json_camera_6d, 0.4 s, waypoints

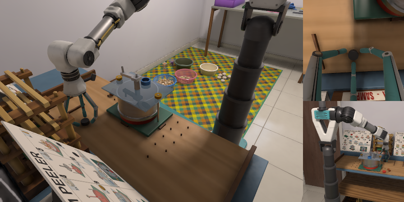R -277 79 786, 2 80 60, 29 57 -77, 48, tips 0 -31 199, 26 15 199, -26 16 199. Base. Camera 567, -2 -80 -60
{"arm": {"position": [-0.277, 0.079, 0.786], "rotation": [0.957, -0.188, 0.219, 0.288, 0.571, -0.768], "gripper": 0.048, "thumb": [0.000, -0.031, 0.199], "index": [0.026, 0.015, 0.199], "middle": [-0.026, 0.016, 0.199]}, "base": [0.000, 0.000, 0.000]}

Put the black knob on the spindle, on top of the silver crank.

{"arm": {"position": [-0.277, 0.084, 0.790], "rotation": [0.958, -0.185, 0.221, 0.288, 0.572, -0.768], "gripper": 0.017, "thumb": [0.000, -0.015, 0.199], "index": [0.014, 0.008, 0.199], "middle": [-0.014, 0.008, 0.199]}, "base": [0.000, 0.000, 0.000]}
